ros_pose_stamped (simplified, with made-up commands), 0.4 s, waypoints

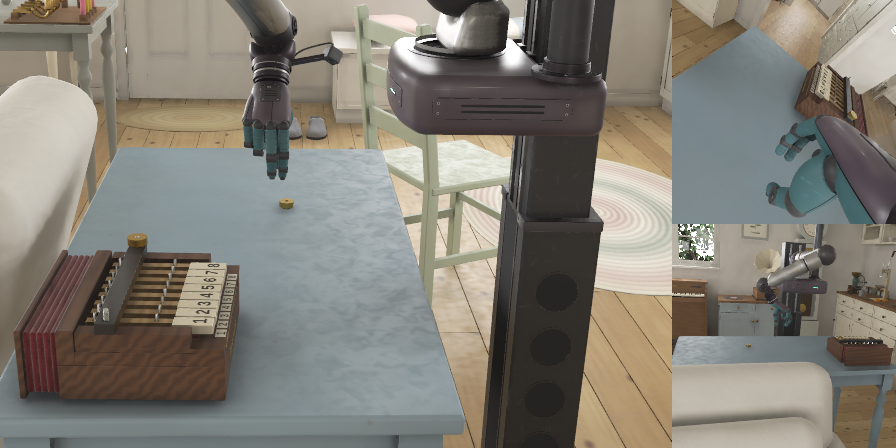R 317 -152 917, 0 0 -100, 4 100 0, 34, tips 15 22 124, 24 71 125, 7 72 125, -10 40 66, -22 39 60. Base. Camera 296 1425 1431, -5 -93 -36, -100 4 2
pose: {position: {x: 0.3174, y: -0.1522, z: 0.9174}, orientation: {x: 0.019, y: 1.000, z: -0.001, w: 0.003}}
gripper: {position: 0.0344}
thumb: {thumb_x: 0.0153, thumb_y: 0.0221, thumb_z: 0.1238}
index: {index_x: 0.0236, index_y: 0.0713, index_z: 0.1250}
middle: {middle_x: 0.0067, middle_y: 0.0716, middle_z: 0.1251}
ring: {ring_x: -0.0100, ring_y: 0.0403, ring_z: 0.0659}
little: {little_x: -0.0216, little_y: 0.0388, little_z: 0.0598}
base: {forward: 0.0000, left: 0.0000, turn_left: 0.000}

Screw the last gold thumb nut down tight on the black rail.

pose: {position: {x: 0.3025, y: -0.2298, z: 0.9022}, orientation: {x: -0.364, y: 0.932, z: -0.001, w: -0.001}}
gripper: {position: 0.0343}
thumb: {thumb_x: 0.0155, thumb_y: 0.0220, thumb_z: 0.1238}
index: {index_x: 0.0236, index_y: 0.0714, index_z: 0.1250}
middle: {middle_x: 0.0067, middle_y: 0.0717, middle_z: 0.1250}
ring: {ring_x: -0.0101, ring_y: 0.0402, ring_z: 0.0656}
little: {little_x: -0.0213, little_y: 0.0388, little_z: 0.0599}
base: {forward: -0.0001, left: -0.0001, turn_left: 0.000}
